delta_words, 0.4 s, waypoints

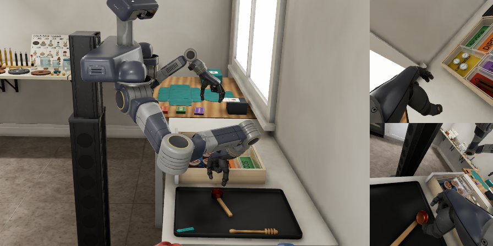R 132 673 1330, -1 100 -2, -62 1 79, 33, tips 15 14 124, 15 80 125, 6 43 75, -10 40 66, -21 39 60. L 143 549 1949, 0 100 0, -97 0 24, 70, tips 15 -4 124, 24 -89 126, 6 -89 125, -10 -40 66, -21 -39 60. Base. Camera 1531, 1 33 94, 100 -2 0

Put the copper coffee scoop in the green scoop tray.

R right 1 down 49 near 1 tipaway 1 ccw 1 close 1t500500500i500499500m500500500r501500500l501500500 L open 1t500500500i500500500m500500500r500500500l500500500 B500500500
